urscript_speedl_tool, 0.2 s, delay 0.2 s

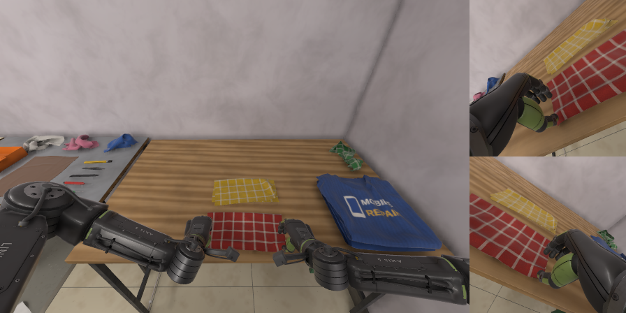R 162 577 323, -14 95 26, 1 -26 96, 34, tips 15 22 124, 21 71 125, 4 72 125, -13 72 121, -27 74 109. L -93 575 332, -1 97 26, 0 26 -97, 34, tips 15 -22 124, 21 -71 126, 4 -71 125, -13 -72 122, -28 -74 109. Base. Head 0 36. Camera 1406, 0 59 81, 100 0 0

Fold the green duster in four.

speedl(in_tool([0.002, 0.005, -0.019, 0.00, 0.00, 0.00]), a=5) # right
rq_move(163) # right
set_thumb([0.000, 0.000, 0.000]) # right
set_index([0.000, 0.000, 0.000]) # right
set_middle([0.000, 0.000, 0.000]) # right
set_ring([0.000, 0.000, 0.000]) # right
set_little([0.000, 0.000, 0.000]) # right
speedl(in_tool([0.004, -0.005, -0.020, 0.00, 0.00, 0.00]), a=5) # left
rq_move(165) # left
set_thumb([0.000, 0.000, 0.000]) # left
set_index([0.000, 0.000, 0.000]) # left
set_middle([0.000, 0.000, 0.000]) # left
set_ring([0.000, 0.000, 0.000]) # left
set_little([0.000, 0.000, 0.000]) # left
set_base([0.000, 0.000, 0.00])
set_head([0.00, 0.00])
